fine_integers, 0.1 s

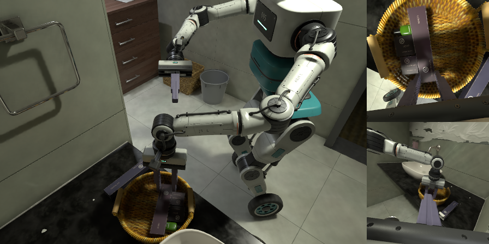R 510 217 220, 9 95 -30, 100 -9 2, 0. L 563 452 24, 2 7 -100, 98 -22 0, 41. Camera 556 939 746, -8 -75 -66, -99 11 0
50967,21702,21960,-14963,-13967,-11235,0,56268,45219,2357,-24153,-19358,-967,4076

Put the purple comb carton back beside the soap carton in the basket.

50998,21700,21958,-14946,-13985,-11240,4000,56282,45201,2370,-24156,-19348,-982,4675
